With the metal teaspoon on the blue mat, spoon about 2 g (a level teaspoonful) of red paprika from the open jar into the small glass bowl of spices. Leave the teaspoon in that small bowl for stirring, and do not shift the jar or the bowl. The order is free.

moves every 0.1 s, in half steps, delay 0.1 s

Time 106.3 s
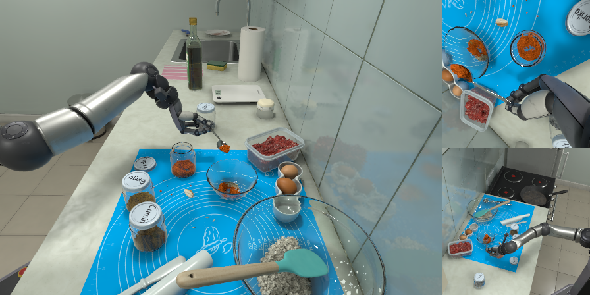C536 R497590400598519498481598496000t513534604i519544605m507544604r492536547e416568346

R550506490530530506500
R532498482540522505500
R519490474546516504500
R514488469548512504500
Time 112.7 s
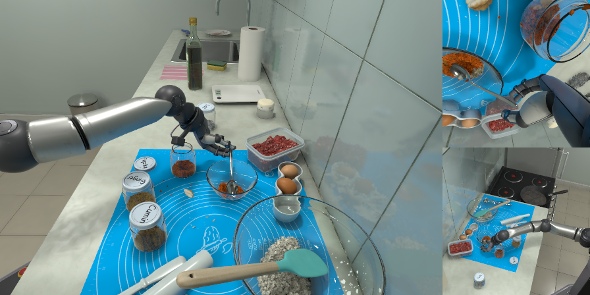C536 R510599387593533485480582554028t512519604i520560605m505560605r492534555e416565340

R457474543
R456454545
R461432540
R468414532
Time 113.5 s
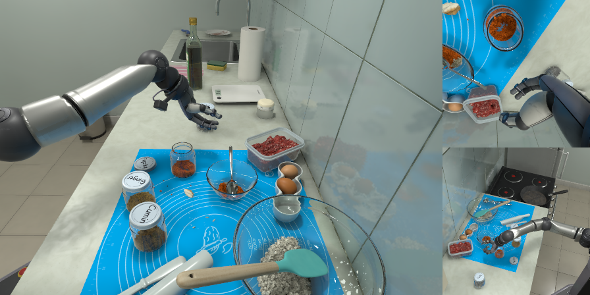C536 R500582398593533485480582554042t512513604i520566606m505567605r492534555e416559341

R489414509t500483500i500517500m500517500
R491442505t501481499i500518499m500519500
hold
hold
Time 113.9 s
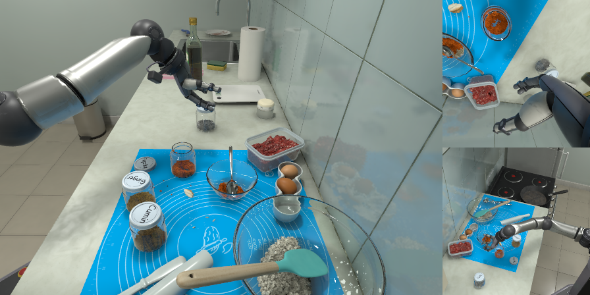C536 R499568400593533485480582554076t512496605i520585606m505583606r492534555e417554344

Rm500502500
Ri500501500
hold
hold
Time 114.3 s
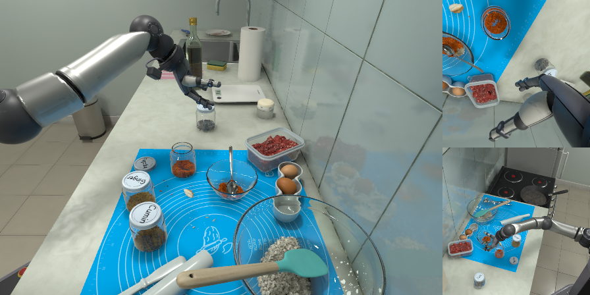C536 R499567400593533485480582554081t513490603i520589605m505589605r492534555e417554344

hold
hold
hold
hold
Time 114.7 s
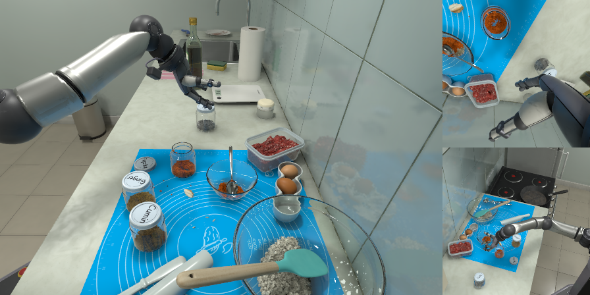C536 R499567400593533485480582554081t513490603i520588605m505589605r492534555e417554344

hold
hold
hold
hold
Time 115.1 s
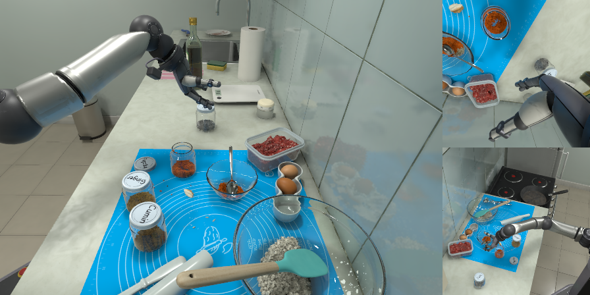C536 R499567400593533485480582554081t513490603i520588605m505589605r492534555e417554344

done
